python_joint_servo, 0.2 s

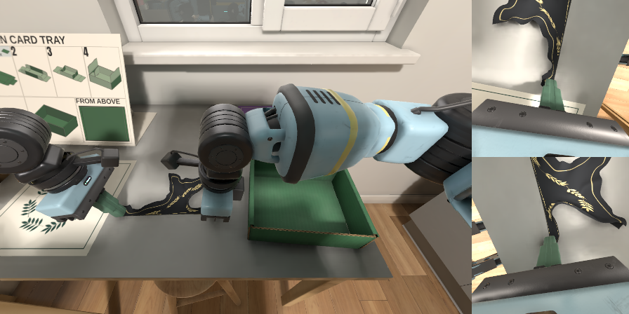R joints 128 12 -90 107 91 -81 4, 425 46 794, 0 15 -99, 100 0 0, 0. L joints 124 68 -86 127 97 -81 -31, 427 256 795, 1 -22 -97, -100 -1 -1, 0. Torso joints 253. Base. Head 0 46. Camera 239 -1 1154, 70 0 -72, 0 -100 0
right.servo_j([2.238, 0.217, -1.574, 1.869, 1.593, -1.411, 0.078])
right.gripper.move(0.000)
left.servo_j([2.172, 1.191, -1.508, 2.216, 1.691, -1.406, -0.547])
left.gripper.move(0.000)
torso.move(0.253)
base.move(0.000, 0.000, 0.000)
head.move(-0.001, 0.799)

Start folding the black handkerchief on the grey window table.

right.servo_j([2.230, 0.217, -1.586, 1.859, 1.597, -1.421, 0.065])
left.servo_j([2.162, 1.191, -1.519, 2.211, 1.679, -1.407, -0.551])
